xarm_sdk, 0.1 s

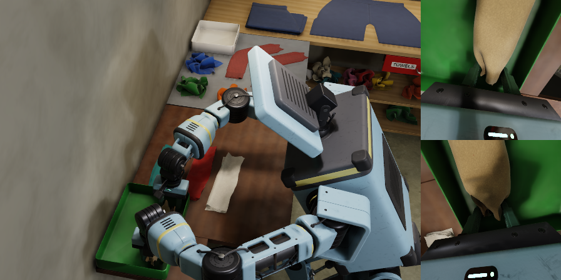R 569 70 24, 4 7 -100, 100 0 4, 46. L 568 279 22, 4 -6 -100, -100 0 -4, 46. Base. Camera 231 1203 1387, 13 -73 -67, -98 -20 3
right.set_servo_cartesian([568.7, 69.7, 24.5, 177.4, -4.1, 90.4])
right.set_gripper_position(354)
left.set_servo_cartesian([567.6, 279.2, 22.1, -177.8, -3.7, -89.9])
left.set_gripper_position(357)
base.move(0.0, 0.0, 0.0)

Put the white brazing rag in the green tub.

right.set_servo_cartesian([568.6, 69.8, 24.7, 177.4, -4.1, 90.4])
left.set_servo_cartesian([567.5, 279.1, 22.3, -177.8, -3.6, -89.9])
base.move(-0.1, 0.0, 0.0)
